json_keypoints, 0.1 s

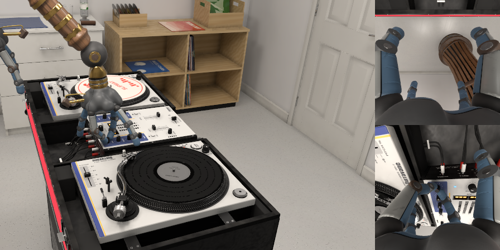R 653 -354 6, -2 -16 -99, 99 -11 0, 7, tips 0 -14 178, 116 0 177, 0 12 178, -116 0 177. L 496 -46 197, 0 0 -100, 0 -100 0, 195, tips 0 110 179, 110 0 179, 0 -110 179, -110 0 179. Camera -405 -970 690, 85 27 -46, 34 -94 8
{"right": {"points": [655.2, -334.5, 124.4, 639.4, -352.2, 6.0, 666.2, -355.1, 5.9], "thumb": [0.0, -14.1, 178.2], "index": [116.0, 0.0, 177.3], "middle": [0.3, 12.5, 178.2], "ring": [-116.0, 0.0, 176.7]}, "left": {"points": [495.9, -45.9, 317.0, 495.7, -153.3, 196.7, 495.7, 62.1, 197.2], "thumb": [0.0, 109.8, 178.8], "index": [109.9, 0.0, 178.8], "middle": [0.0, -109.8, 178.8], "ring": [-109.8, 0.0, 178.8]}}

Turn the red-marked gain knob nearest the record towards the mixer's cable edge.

{"right": {"points": [654.9, -333.0, 127.4, 638.5, -350.4, 9.0, 666.2, -353.4, 8.8], "thumb": [0.0, -14.8, 178.1], "index": [116.5, 0.0, 177.0], "middle": [0.3, 13.5, 178.2], "ring": [-116.2, 0.0, 176.7]}, "left": {"points": [495.8, -45.6, 317.0, 495.7, -153.2, 196.9, 495.7, 62.2, 197.1]}}
